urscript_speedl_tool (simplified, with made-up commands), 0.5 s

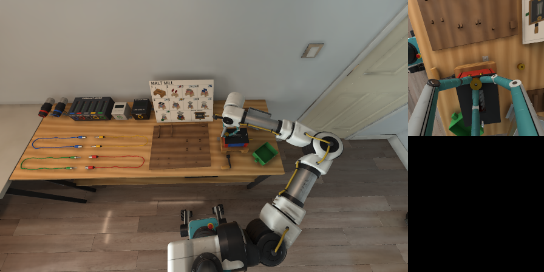R 135 828 451, 0 100 0, 61 -1 79, 19, tips 0 -15 199, 14 8 199, -15 8 199. Base. Camera 977, 0 88 47, 100 0 0

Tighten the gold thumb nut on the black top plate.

speedl(in_tool([0.001, 0.000, 0.000, 0.00, 0.00, 1.54]), a=5)
rq_move(248)
set_thumb([0.000, -0.008, 0.004])
set_index([0.014, 0.002, 0.004])
set_middle([-0.009, 0.005, 0.006])
set_base([0.000, 0.000, 0.000])
